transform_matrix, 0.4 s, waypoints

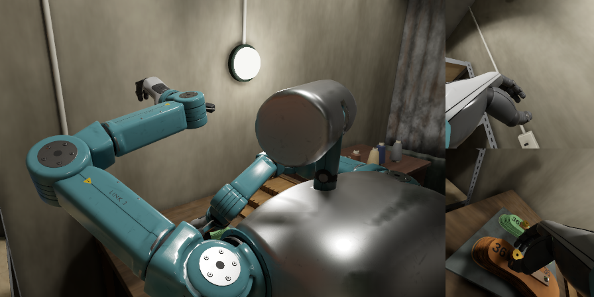R 414 53 75, 0 0 -100, 100 1 0, 28, tips 15 25 125, 23 69 126, 7 69 125. L 589 110 471, 84 -1 -54, -53 -23 -81, 31, tips 15 -24 125, 24 -70 125, 6 -70 125. Base. Camera -218 432 614, 78 -55 -30, -58 -82 0
right matrix: -0.010 1.000 -0.004 0.414 1.000 0.010 -0.003 0.053 -0.003 -0.004 -1.000 0.075; gripper: 0.028; thumb: 0.015 0.025 0.125; index: 0.023 0.069 0.126; middle: 0.007 0.069 0.125
left matrix: 0.121 -0.531 0.839 0.589 -0.972 -0.235 -0.009 0.110 0.202 -0.814 -0.545 0.471; gripper: 0.031; thumb: 0.015 -0.024 0.125; index: 0.024 -0.070 0.125; middle: 0.006 -0.070 0.125
base: 0.000 0.000 0.000

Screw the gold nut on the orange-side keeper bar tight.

right matrix: -0.808 0.589 -0.009 0.414 0.589 0.808 -0.009 0.053 0.002 -0.012 -1.000 0.075; index: 0.023 0.068 0.126; middle: 0.007 0.068 0.125
left matrix: 0.122 -0.532 0.838 0.589 -0.972 -0.235 -0.008 0.110 0.201 -0.813 -0.546 0.470; gripper: 0.032; thumb: 0.015 -0.023 0.125; middle: 0.006 -0.071 0.125
